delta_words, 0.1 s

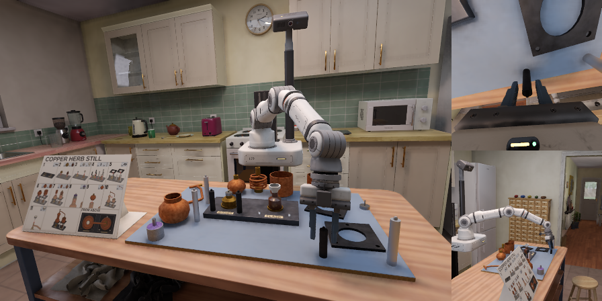R 218 334 507, -11 97 -23, 90 0 -44, 36. Base. Camera 402, -1 20 98, 100 7 0

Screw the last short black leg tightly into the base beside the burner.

R right 0 close 23
